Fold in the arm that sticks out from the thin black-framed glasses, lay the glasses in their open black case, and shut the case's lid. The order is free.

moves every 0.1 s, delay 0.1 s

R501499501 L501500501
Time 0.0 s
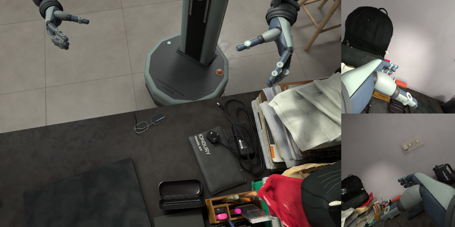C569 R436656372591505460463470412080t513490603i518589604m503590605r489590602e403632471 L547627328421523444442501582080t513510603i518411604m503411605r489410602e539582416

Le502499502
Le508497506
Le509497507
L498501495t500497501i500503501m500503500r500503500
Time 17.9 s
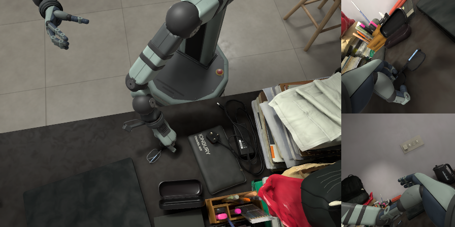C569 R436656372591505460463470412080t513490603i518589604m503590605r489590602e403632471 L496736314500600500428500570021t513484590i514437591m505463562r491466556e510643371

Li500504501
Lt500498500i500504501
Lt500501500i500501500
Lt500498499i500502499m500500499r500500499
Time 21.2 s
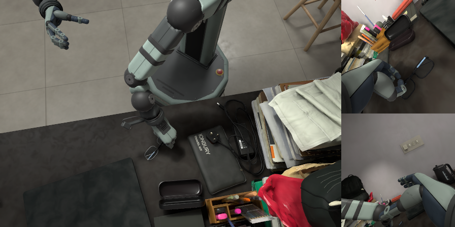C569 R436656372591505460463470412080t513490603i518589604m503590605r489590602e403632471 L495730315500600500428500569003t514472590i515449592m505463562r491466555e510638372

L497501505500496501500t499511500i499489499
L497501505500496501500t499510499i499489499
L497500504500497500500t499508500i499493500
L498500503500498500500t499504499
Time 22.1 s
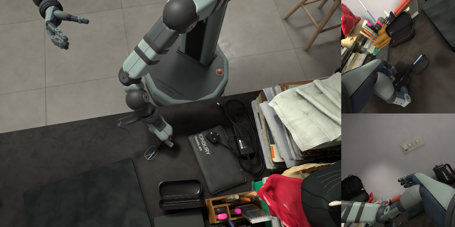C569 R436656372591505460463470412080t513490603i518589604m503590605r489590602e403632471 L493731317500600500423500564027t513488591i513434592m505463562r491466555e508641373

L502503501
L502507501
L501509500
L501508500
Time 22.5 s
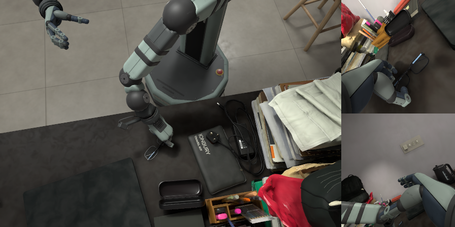C569 R436656372591505460463470412080t513490603i518589604m503590605r489590602e403632471 L493733317500600500423500564027t513488591i513434592m505463562r491466555e508642373

L502507501
L502506501
L502504500
L501503500
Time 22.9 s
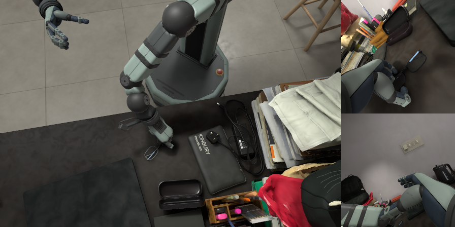C569 R436656372591505460463470412080t513490603i518589604m503590605r489590602e403632471 L493736317500600500423500564027t513488591i513434592m505463562r491466555e508645373

hold
hold
L502501501499500498500
L501502502498500497500
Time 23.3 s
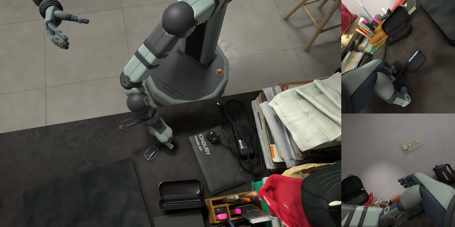C569 R436656372591505460463470412080t513490603i518589604m503590605r489590602e403632471 L493736317500600500423500564027t513488591i513433591m505463562r491466555e508645373

L501502502498500498500
hold
Lt500501500
hold
Lt500499500i500502500
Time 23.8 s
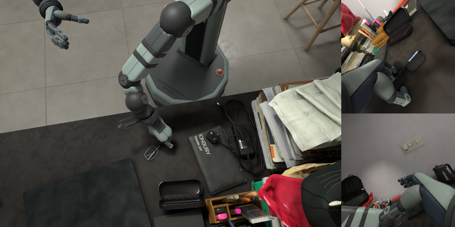C569 R436656372591505460463470412080t513490603i518589604m503590605r489590602e403632471 L493736317502600498423503564026t513487590i513433592m505463562r491466555e506647374

Lt501496500i501505500
hold
Li501505500
Lt500497500i500505500
Li500505500
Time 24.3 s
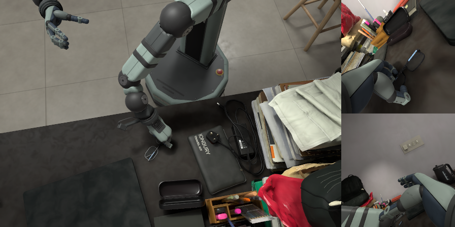C569 R436656372591505460463470412080t513490603i518589604m503590605r489590602e403632471 L493736317502600498423503564022t514485590i514438592m505463562r491466555e506647374

Lt500497500i500505500
Lt500501501i500501500
Lt500498500i500503499m500500499r500500499
Lt500496499i501505498m500500497r500500497
hold
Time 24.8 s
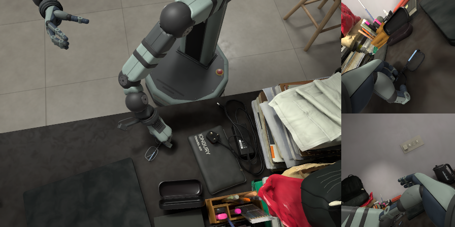C569 R436656372591505460463470412080t513490603i518589604m503590605r489590602e403632471 L493736317502600498423503564019t514484590i514442592m505463562r491466555e506647374

Lt500494499i501507498m500500497
Lm500500497r500500498
Lr500500498
hold
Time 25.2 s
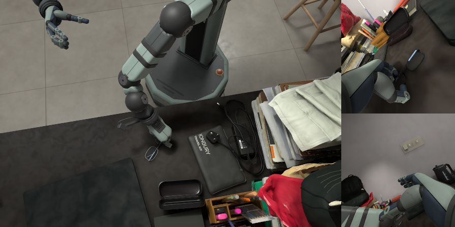C569 R436656372591505460463470412080t513490603i518589604m503590605r489590602e403632471 L493736317502600498423503564018t514483591i514441592m505463558r491466552e506647374

Lm500500497r500500498
L502501503500502500500
L502501506500505500500r500499498
L501501511500509500500m500500498r500499498
L499501516500512500500
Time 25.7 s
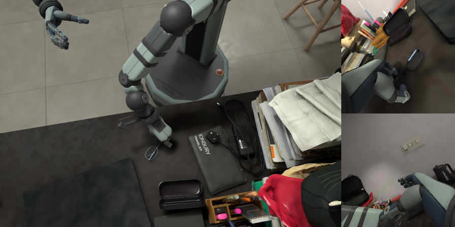C569 R436656372591505460463471412080t513490603i518589604m503590605r489590602e403632471 L493736318502600498426503567018t514483591i514441592m505463555r491466549e507643374

L498501521500516500500
L497501524500519500500m500499499r500499499
L497501525500520500500
L497501526501520500500
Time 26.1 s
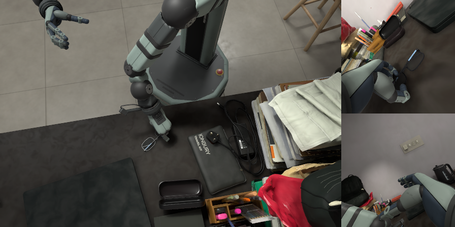C569 R436656372591505460463470412080t513490603i518589604m503590605r489590602e403632471 L492736326502600497444504583018t514482591i514441592m505462553r491465547e508635375

L497501526501521500500
L497501526500521500500
L497501525500520500500
L498501523501518500500
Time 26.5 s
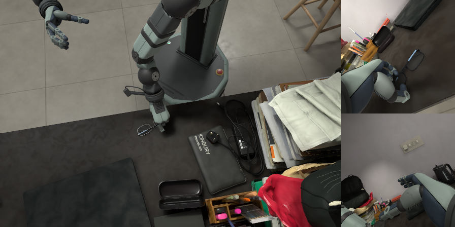C569 R436656372591505460463470412080t513490603i518589604m503590605r489590602e403632471 L490736336501600496469504595018t514482591i514441592m505462553r491464547e508628378

L498501519501515500500e503495499
L498501516500513500500e505499495
L499501512500510501500e505499495
L500501509500507501500e502500498
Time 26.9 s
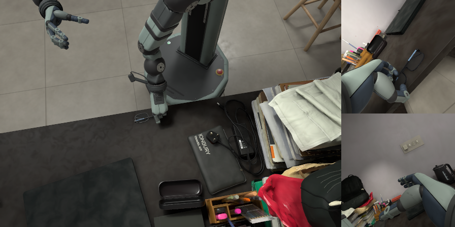C569 R436656372591505460463470412080t513490603i518589604m503590605r489590602e403632471 L489736343501600496490504599018t514482591i514441592m505462553r491464547e509626378

L500501506
hold
hold
hold
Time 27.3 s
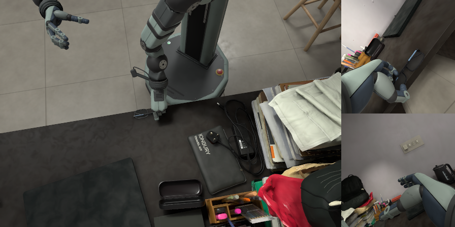C569 R436656372591505460463470412080t513490603i518589604m503590605r489590602e403632471 L489736345500600496494504600018t514482591i514441592m505462553r491464547e509626378

L501501503
L500500505
L500500505
hold
hold
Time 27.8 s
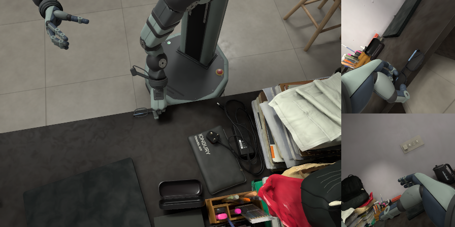C569 R436656372591505460463470412080t513490603i518589604m503590605r489590602e403632471 L488736346500600496494504600018t514482591i514441592m505462553r491464547e509626378

hold
Lt500498499i501504499
Lt499500500i500501500
Lt500501500i500499500
hold
Lt500502500i500498500
Lt500502500i500498500
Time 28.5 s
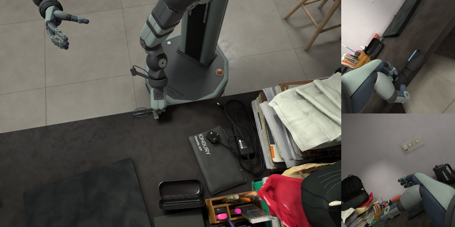C569 R436656372591505460463470412080t513490603i518589604m503590605r489590602e403632471 L488736346500600496494503600019t513483591i514440592m505462553r491464547e509626378

Lt499505500i499494500
Lt500503500i499493500m500501504r500501504
Li499496499m500502506
Lm500501507r500501505
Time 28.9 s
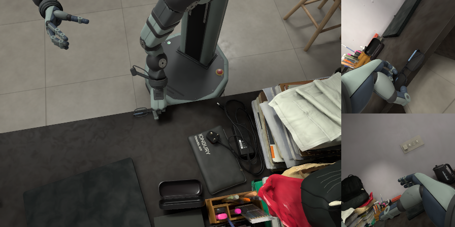C569 R436656372591505460463470412080t513490603i518589604m503590605r489590602e403632471 L488736346500600496494504600026t513487591i513435592m505462553r491465548e509626378

L501498500m500500505r500501505
L502497500m500500504
L502492501499498500500m500500502
L502486503497495499500r500500501
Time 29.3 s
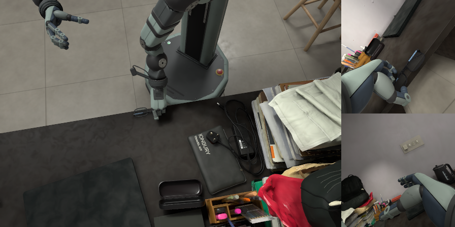C569 R436656372591505460463470412080t513490603i518589604m503590605r489590602e403632471 L488735346500600496494504600026t513487591i513434591m505464561r491466554e509626378

L503481505496493499500
L504478506495492499500e501492504
L503481504496493500500e504495498
L502490502e503499497
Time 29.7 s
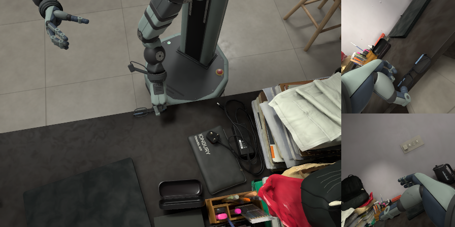C569 R436656372591505460463470412080t513490603i518589604m503590605r489590602e403632471 L489727348502600490484510598026t513487591i513434591m505464562r491466555e509622381

hold
hold
hold
Li500500502m500500501
Lt500503506i500495508m499499510r500501504
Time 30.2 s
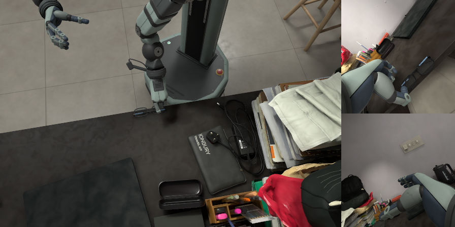C569 R436656372591505460463470412080t513490603i518589604m503590605r489590602e403632471 L489726348502599490482510598026t513487591i513434591m505464562r491466555e509621381

Lt502511512i502486513m499491528r500498522
Lt501519512i502483511m498466540r498476543
Lt499519506i504487505m499450531r497452541
Lt499511501i502495501m499456515r497451524
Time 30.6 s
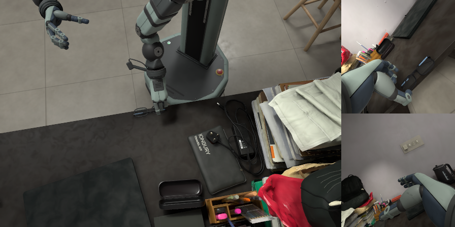C569 R436656372591505460463470412080t513490603i518589604m503590605r489590602e403632471 L489726348502599490482510598058t515502604i515416605m504445599r490457590e509622381

Lt498505499i502496499m500476502r500465504
Lt499502499m500491499r501484498
Li501498499r501492499
Lt500494501i501504501m500503500r501503500
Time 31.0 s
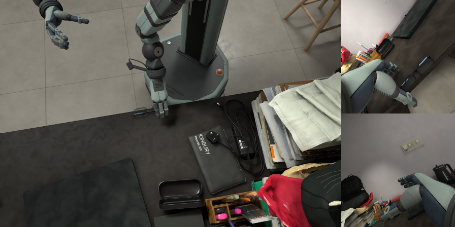C569 R436656372591505460463470412080t513490603i518589604m503590605r489590602e403632471 L489726348502599490482510598080t513510604i517412605m503411606r489413603e509622381

L501501501500501500500t500490501i501507501m500507500r500509500
L501503501t500488501i500508500m500510500r500511500
L502504501t500488500i500506499m500511500r500510500
L501504501t500493500m500511500r500510500
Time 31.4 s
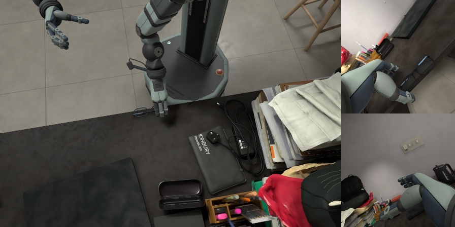C569 R436656372591505460463470412080t513490603i518589604m503590605r489590602e403632471 L489727348502599490483510598065t513499605i517423607m504419605r490421602e509622380

L501504501t500495500i500504499m500510500r500504500
L501505500t500496500i500502500m500505500r500504500
L501504500i500503500m500503500r500503500
L501504500i500504500
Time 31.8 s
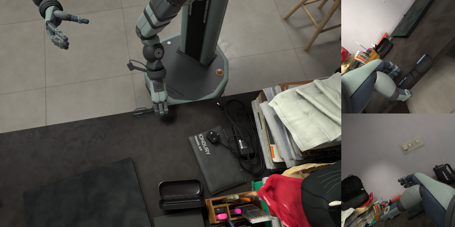C569 R436656372591505460463470412080t513490603i518589604m503590605r489590602e403632471 L489729348502599490483510598052t513493604i517427606m504429605r490428602e508624380

L501503500
L501503501t500497500i500499500m500501500
Lt500492500i500501500m500503500
Lt499500500m500501500
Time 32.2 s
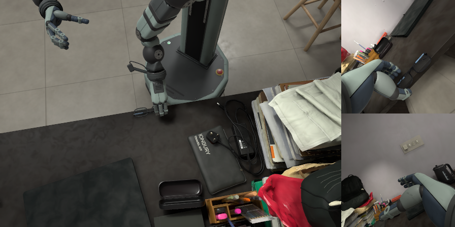C569 R436656372591505460463470412080t513490603i518589604m503590605r489590602e403632471 L489730348502599490483510598047t513490604i517429606m504431605r490430602e508625380

L502499500t500502500
Lm500499500
L501501500t500502500
L501503501
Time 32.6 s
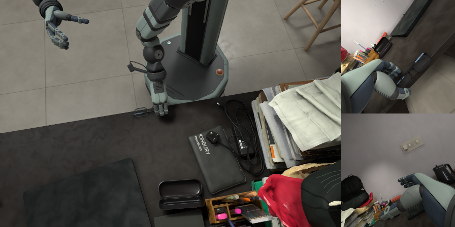C569 R436656372591505460463470412080t513490603i518589604m503590605r489590602e403632471 L489730348502599490483510598046t513489604i517431606m504431605r490430602e508625380

L501505502
L501505501
L501504500
L501503500
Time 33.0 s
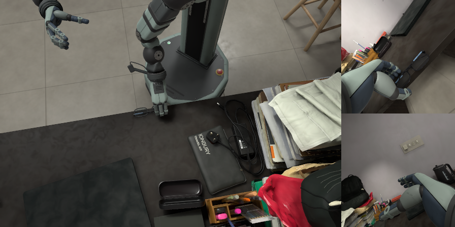C569 R436656372591505460463470412080t513490603i518589604m503590605r489590602e403632471 L489733349502599490483510598047t513490604i517431606m504431605r490430602e507627380

L501502500
hold
hold
Lt500496500i500503500m500503500r500504500
Lt500495500i500504500m500505500r500505500
